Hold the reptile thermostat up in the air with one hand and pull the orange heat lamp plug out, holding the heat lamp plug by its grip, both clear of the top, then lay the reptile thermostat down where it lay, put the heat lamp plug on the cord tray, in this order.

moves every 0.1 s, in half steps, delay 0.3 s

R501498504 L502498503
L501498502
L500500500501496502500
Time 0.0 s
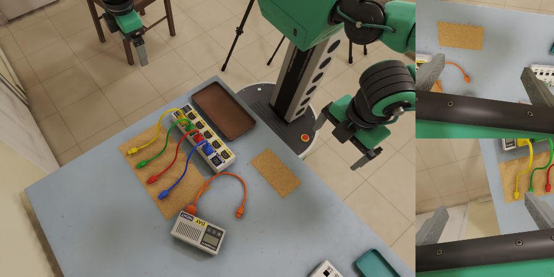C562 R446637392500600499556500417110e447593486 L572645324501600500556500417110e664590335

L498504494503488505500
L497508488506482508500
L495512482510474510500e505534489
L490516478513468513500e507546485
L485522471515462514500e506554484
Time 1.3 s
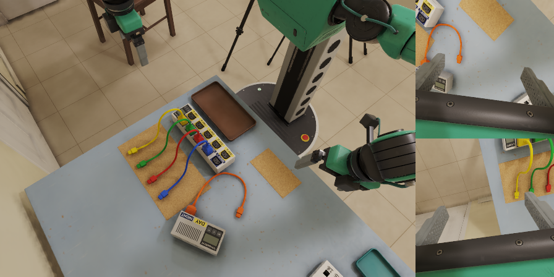C562 R446637392500600500556500417110e447593486 L561660308471593522591534477110e664617327

L415558478535450498500e435560465
L404554481534450496500e422550464
L402552485532454493500e416536465
L403544489528456491500e413522468
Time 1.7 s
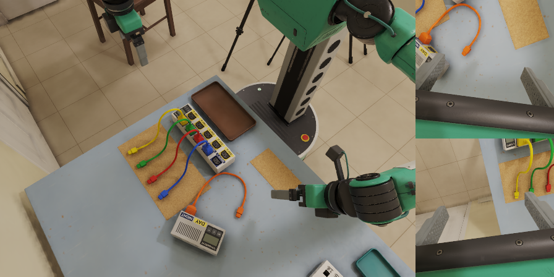C562 R446637392500600500556500417110e447593486 L546672302459585531591536522110e653630320

L404536491523458487500e410514472
L407530491520462486500e407504474
L413524489515464487500e413496479
L421516487510464486500e418486483
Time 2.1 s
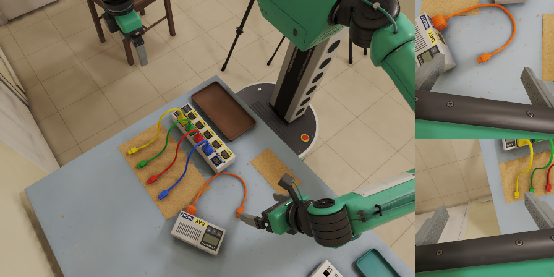C562 R446637392500600500556500417110e447593486 L525684298453581535579521558110e635636314

L427508485508466487500e421478487
L433500483505470489500e426476490
L444496482502474489500e436474495
L454492483500476490500e442472496
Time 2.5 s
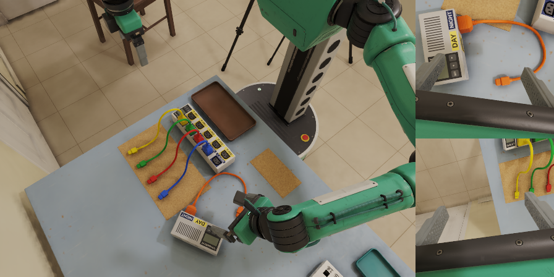C562 R446637392500600500556500417110e447593486 L507689295453582532562506578110e618633310

Re501506494 L462490483498478494500e450474498
L470488484497482495500e460476498
L478488489498486497500e468484500
L485490493499492498500e477492501
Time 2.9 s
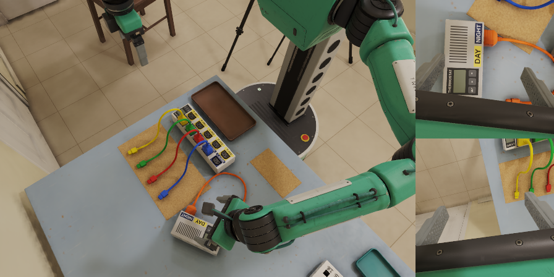C562 R446637393500600500556500417110e447593486 L495688291454585525546500589110e607627309

L493494497499496498500e485496503
hold
hold
hold
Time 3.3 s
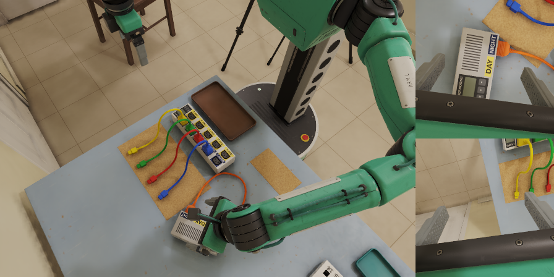C562 R446637392500600500556500417110e447593486 L491687288454586520538500592110e603624309

hold
hold
hold
L502496506
hold
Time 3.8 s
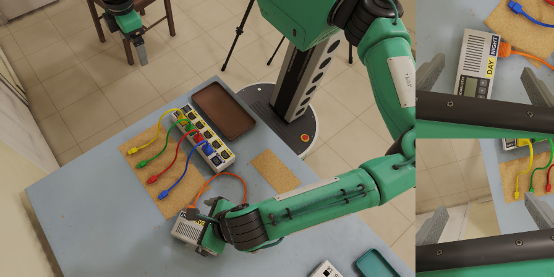C562 R446637392500600500556500417110e447593486 L491687288454587519538500593110e603624309

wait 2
L499516498500500500489
L498540494
L499560491498502501500
L499568488
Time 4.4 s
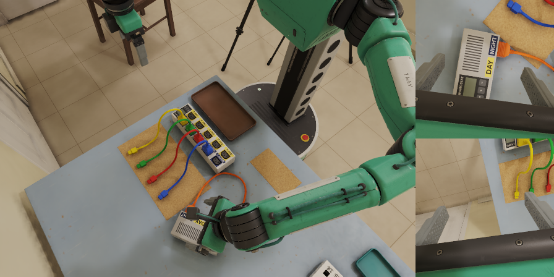C562 R446637393500600500556500417110e447593486 L491687288454587519538500593108e603624309

L500566493
L501554497e481522504
L501538502
L499524503
